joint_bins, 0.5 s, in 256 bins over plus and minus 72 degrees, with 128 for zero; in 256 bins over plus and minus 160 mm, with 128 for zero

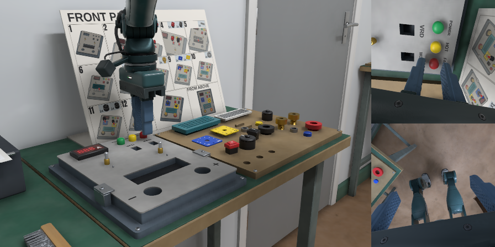R joints 113 26 -91 99 -68 95 -105, 412 -63 270, 0 0 -100, 0 -100 0, 110. L joints -30 100 6 86 101 -67 -67, 370 569 42, 0 0 -100, 90 44 0, 26. Torso joints 366. Base. Camera -338 581 269, 94 -14 -30, -15 -99 -1

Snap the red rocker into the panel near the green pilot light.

128 128 128 128 128 128 128 255 175 135 85 151 128 128 142 70 128 128 128 128
